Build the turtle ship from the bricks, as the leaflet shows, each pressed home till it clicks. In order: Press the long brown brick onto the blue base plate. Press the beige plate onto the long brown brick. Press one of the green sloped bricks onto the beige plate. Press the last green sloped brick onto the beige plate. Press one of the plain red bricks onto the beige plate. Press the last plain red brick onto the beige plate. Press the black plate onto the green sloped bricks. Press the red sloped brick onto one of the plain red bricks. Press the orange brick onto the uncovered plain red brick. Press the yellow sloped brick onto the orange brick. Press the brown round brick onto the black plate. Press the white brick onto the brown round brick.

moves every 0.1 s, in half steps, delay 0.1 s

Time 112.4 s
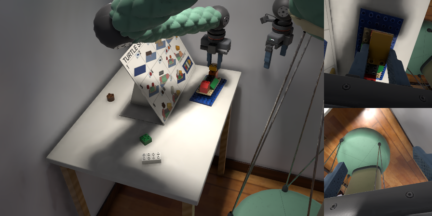C540 R601675522500600500570500571110e713633465 L545688536500600500589501454030e466593447

L500506500
L497502499
L497498497
L498498494
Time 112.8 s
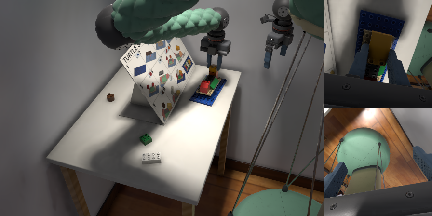C540 R601675523500600500570500571110e713633465 L544689537500600500589501454030e466594447

L503500495
L503506497
L502514499
L499522498
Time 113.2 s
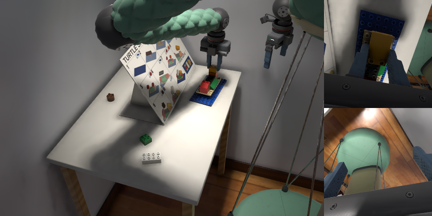C540 R601675522500600500570500571110e713633465 L545690536499600500589501454030e467594446

L499526498
hold
L499528498
hold
